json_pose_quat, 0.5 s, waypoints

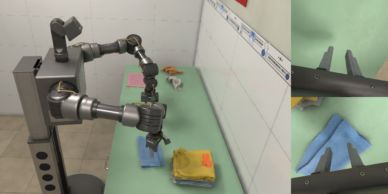R 499 -190 839, -1 0 -100, -61 -79 0, 37. L 523 153 891, 0 0 -100, -99 14 0, 30. Base. Camera 283 -1192 1838, 13 84 -53, 99 -14 3
{"right": {"position": [0.499, -0.190, 0.839], "rotation": [0.001, 0.947, -0.323, -0.003], "gripper": 0.037}, "left": {"position": [0.523, 0.153, 0.891], "rotation": [0.000, -0.655, 0.756, -0.001], "gripper": 0.030}, "base": [0.000, 0.000, 0.000]}

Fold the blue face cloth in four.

{"right": {"position": [0.503, -0.170, 0.844], "rotation": [0.000, 0.811, -0.585, -0.003], "gripper": 0.032}}
